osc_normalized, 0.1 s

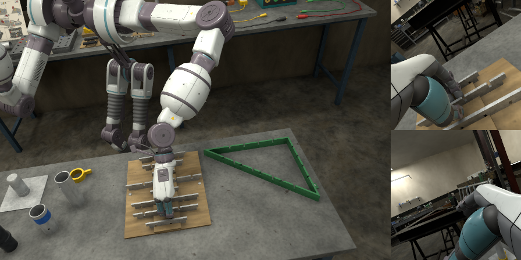R 659 30 488, 39 83 -41, 90 -24 38, 119, tips 21 -14 152, 30 130 154, 6 130 155. L 676 661 33, 6 4 -100, -87 -49 -7, 12, tips 21 -42 153, 33 -74 155, 9 -74 154. Base. Camera 1122 1021 890, -66 -32 -68, -37 93 -8

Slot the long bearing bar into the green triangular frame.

[0.000, 0.000, 0.000, 0.000, 0.000, 0.000, -1.00, 0.000, 0.000, 0.000, 0.000, 0.000, 0.000, 0.000, 0.000, 0.000, 0.000, 0.000, 0.000, 0.000, 0.000, 0.000, 0.86, -0.001, -0.018, -0.001, 0.000, 0.016, 0.000, 0.000, 0.013, -0.004, 0.000, 0.000, 0.000]
